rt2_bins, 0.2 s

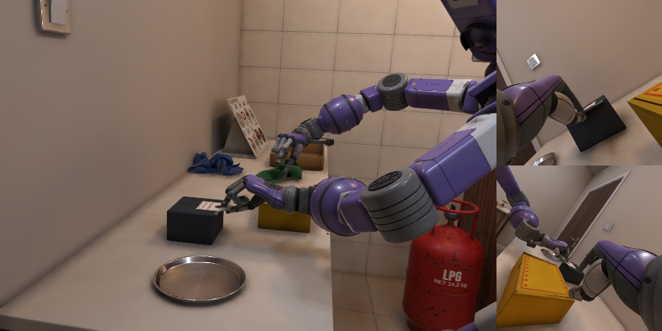R 612 -24 131, 8 64 -77, 10 76 64, 25, tips 15 19 125, 15 74 126, 6 44 74, -10 40 66. L 632 257 80, 75 24 -62, -59 -19 -79, 0, tips 15 -40 124, 16 -56 126, 6 -44 74, -10 -40 66. Base. Camera 176 1079 399, 43 -87 -22, -89 -45 5

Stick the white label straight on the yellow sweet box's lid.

0 128 128 128 128 128 128 190 128 128 128 128 128 128 128 128 128 128 128 128 128 128 128 128 128 128 255 128 124 126 129 133 126 128 128 126 128 128 126 128 128 128
